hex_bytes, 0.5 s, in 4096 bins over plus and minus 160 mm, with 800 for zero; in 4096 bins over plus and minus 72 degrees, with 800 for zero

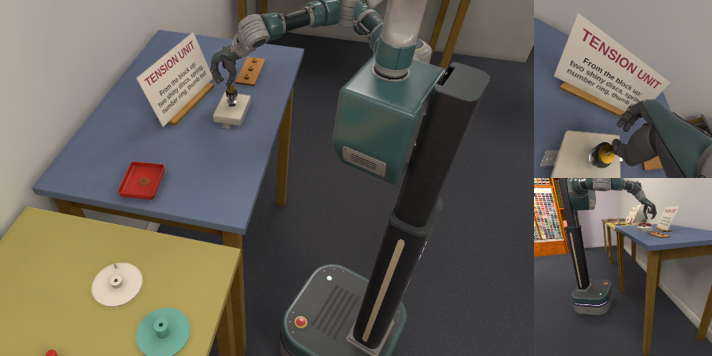R -119 820 1209, 0 100 -1, -80 1 60, 22, tips 18 32 123, 24 69 125, 7 69 125, -10 41 62, -21 40 56. Base. Camera 1798, 1 72 69, 100 -1 0

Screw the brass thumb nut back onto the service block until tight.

8A667E8037F87F579EA7B7E67AE8038008008008008008008008008008008008008007FE7FE
